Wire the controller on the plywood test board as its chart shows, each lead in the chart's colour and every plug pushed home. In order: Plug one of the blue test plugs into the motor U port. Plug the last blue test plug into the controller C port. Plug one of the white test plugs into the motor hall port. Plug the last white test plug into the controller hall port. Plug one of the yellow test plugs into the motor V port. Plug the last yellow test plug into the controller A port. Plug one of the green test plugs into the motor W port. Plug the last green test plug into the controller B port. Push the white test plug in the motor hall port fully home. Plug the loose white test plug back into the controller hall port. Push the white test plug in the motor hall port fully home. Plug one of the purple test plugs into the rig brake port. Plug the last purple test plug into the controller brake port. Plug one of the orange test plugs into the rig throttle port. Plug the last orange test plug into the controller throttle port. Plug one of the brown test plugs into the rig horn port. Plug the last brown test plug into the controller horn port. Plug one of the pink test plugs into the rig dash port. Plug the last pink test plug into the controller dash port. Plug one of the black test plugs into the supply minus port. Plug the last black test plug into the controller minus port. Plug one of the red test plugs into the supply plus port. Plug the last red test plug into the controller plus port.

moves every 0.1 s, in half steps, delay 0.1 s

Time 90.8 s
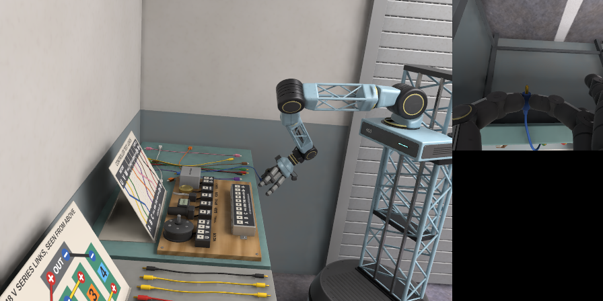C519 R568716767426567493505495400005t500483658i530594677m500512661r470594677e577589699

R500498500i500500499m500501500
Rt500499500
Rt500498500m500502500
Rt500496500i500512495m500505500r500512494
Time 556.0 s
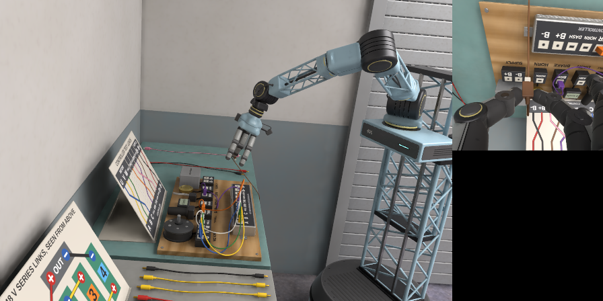C519 R520650681460591497502498400011t500482675i530596676m500516678r470594677e631532622

R394558451497498536500e468588481
R425568466498498525500e474590480
R458574482498498517500e479586483
R483566492e486566487
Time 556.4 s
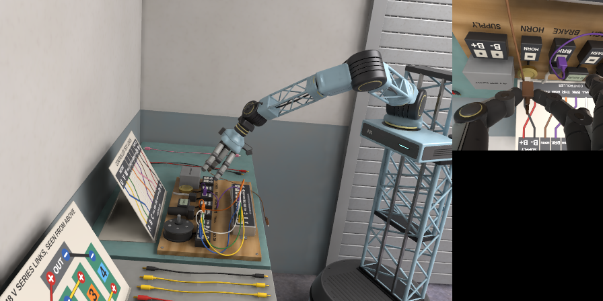C519 R499662671441581496504498400011t500482675i530596676m500516678r470594677e624549619

R498550499499500504500e491552490
R500526500e498528492
R500510500
hold
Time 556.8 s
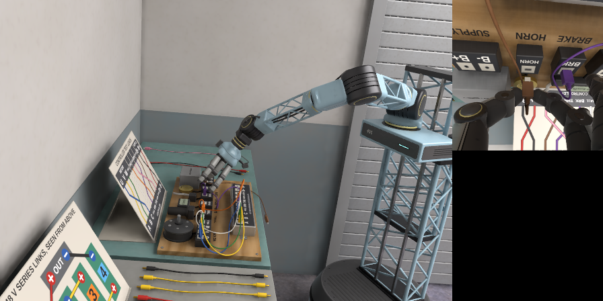C519 R496673670438578495504497400011t500482675i530596676m500516678r470594677e622559617

hold
hold
hold
hold
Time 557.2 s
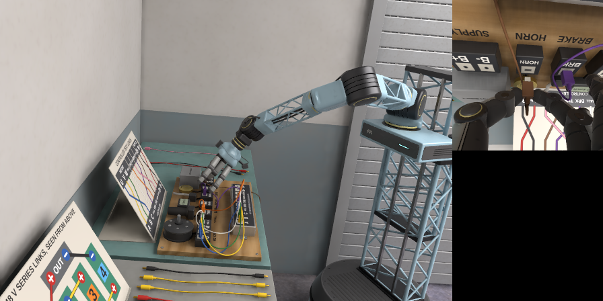C519 R496673670438578495504497400011t500482675i530596676m500516678r470594677e622559617

hold
hold
hold
hold
